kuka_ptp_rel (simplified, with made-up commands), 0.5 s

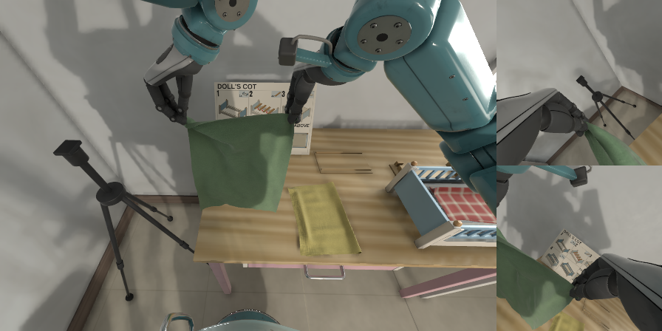R joints 81 26 -49 120 56 -112 73, 457 -90 1193, 0 14 -99, 100 0 0, 0, tips 18 46 125, 23 54 127, 5 46 124. L joints 136 8 -122 89 114 -103 148, 457 131 1194, 0 -1 -100, -8 -100 1, 0, tips 16 -49 124, 23 -55 127, 5 -44 123. Torso joints 367. Base. Head 0 49. Camera 127 0 1421, 66 0 -75, 0 -100 0

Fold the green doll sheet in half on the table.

; hold
